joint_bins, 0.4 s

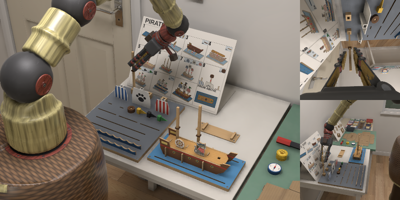R joints -7 58 12 72 52 54 -133, 689 264 154, -14 63 -77, -98 -21 1, 24. Torso joints 410. Base. Camera -507 -922 1207, 59 55 -59, 67 -74 -2

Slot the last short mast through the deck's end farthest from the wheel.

125 130 129 127 131 126 128 47 128 128 128 128
